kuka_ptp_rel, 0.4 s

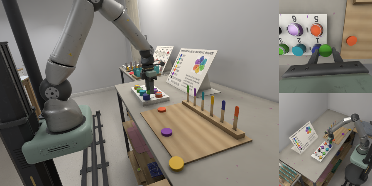R joints 5 27 25 113 -16 44 26, 486 128 89, 0 0 -100, 6 -100 0, 44. Torso joints 493. Base. Camera 208 -686 383, 24 91 -33, 95 -29 -11

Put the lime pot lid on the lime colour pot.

PTP_REL {A1 -12.04, A2 3.55, A3 -0.20, A4 -6.77, A5 -0.79, A6 3.46, A7 11.03}
GRIP(30.3)
